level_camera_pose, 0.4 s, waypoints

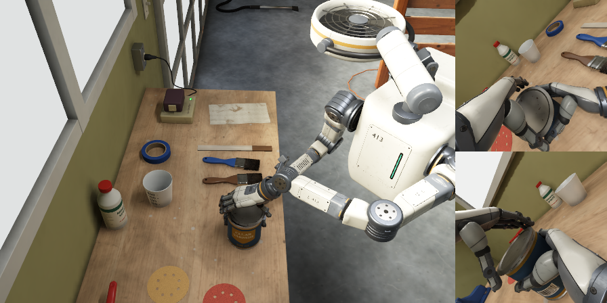R 59 1037 743, -16 5 -99, -99 -2 16, 96, tips 16 -11 123, 22 108 121, 5 106 126, -12 108 121, -27 106 101. L 58 997 755, -2 100 0, 96 2 -26, 96, tips 15 25 116, 21 -115 119, 4 -117 119, -12 -115 117, -28 -111 97. Camera 1119, 0 70 71, 100 0 0
R515759436484505401401498516096t500500500i500500500m500500500r500500500l500500500 L514749439498600500596502474096t500500500i500500500m500500500r500500500l500500500

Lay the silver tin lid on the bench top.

R515760436483505402401500517088t494522502i500488503m500483501r500492502l501498501 L514749439498600500597502474096t500496502i501502502m500504503r499501501l500499500
